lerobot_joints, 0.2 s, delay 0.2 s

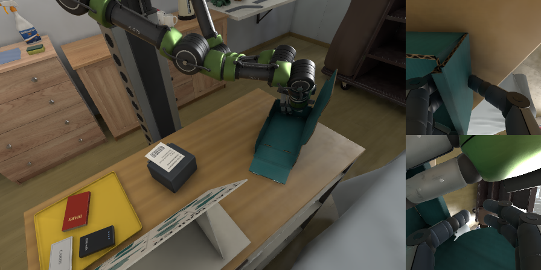R joints -28 55 33 18 -79 -69, 664 246 912, -6 87 -49, -6 49 87, 17, tips 0 -12 142, 12 22 147, -12 21 147. L joints -4 18 94 -34 -103 -81, 617 227 842, 30 -11 -95, -14 98 -16, 2, tips 0 -1 139, 12 -21 146, -12 -19 146. Torso joints 575. Base. Camera 867 -492 1430, -52 46 -72, 71 70 -8
{"right_j1.pos": -27.5, "right_j2.pos": 54.8, "right_j3.pos": 33.3, "right_j4.pos": 18.4, "right_j5.pos": -79.2, "right_j6.pos": -69.4, "right_grip.pos": 13, "right_thumb_x.pos": 0.0, "right_thumb_y.pos": -12.4, "right_thumb_z.pos": 141.8, "right_index_x.pos": 11.5, "right_index_y.pos": 21.7, "right_index_z.pos": 146.6, "right_middle_x.pos": -11.5, "right_middle_y.pos": 21.4, "right_middle_z.pos": 146.6, "left_j1.pos": -4.4, "left_j2.pos": 17.9, "left_j3.pos": 94.1, "left_j4.pos": -34.5, "left_j5.pos": -102.7, "left_j6.pos": -81.3, "left_grip.pos": 2, "left_thumb_x.pos": 0.0, "left_thumb_y.pos": -0.8, "left_thumb_z.pos": 139.5, "left_index_x.pos": 11.5, "left_index_y.pos": -20.7, "left_index_z.pos": 145.6, "left_middle_x.pos": -11.5, "left_middle_y.pos": -18.9, "left_middle_z.pos": 145.6, "t1.pos": 574.5, "forward.pos": 0.0, "left.pos": 0.0, "turn_left.pos": 0.0}

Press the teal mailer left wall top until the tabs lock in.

{"right_j1.pos": -26.9, "right_j2.pos": 58.6, "right_j3.pos": 20.3, "right_j4.pos": 19.2, "right_j5.pos": -70.8, "right_j6.pos": -73.0, "right_grip.pos": 29, "right_thumb_x.pos": 0.0, "right_thumb_y.pos": -33.2, "right_thumb_z.pos": 147.8, "right_index_x.pos": 11.5, "right_index_y.pos": 22.0, "right_index_z.pos": 147.0, "right_middle_x.pos": -11.5, "right_middle_y.pos": 22.0, "right_middle_z.pos": 147.1, "left_j1.pos": -4.6, "left_j2.pos": 18.0, "left_j3.pos": 92.3, "left_j4.pos": -34.7, "left_j5.pos": -101.9, "left_j6.pos": -80.9, "left_grip.pos": 0, "left_thumb_x.pos": 0.0, "left_thumb_y.pos": -19.1, "left_thumb_z.pos": 128.3, "left_index_x.pos": 11.5, "left_index_y.pos": 3.4, "left_index_z.pos": 136.7, "left_middle_x.pos": -11.5, "left_middle_y.pos": 2.8, "left_middle_z.pos": 136.1, "t1.pos": 572.7, "forward.pos": 0.1, "left.pos": 0.0, "turn_left.pos": 0.0}
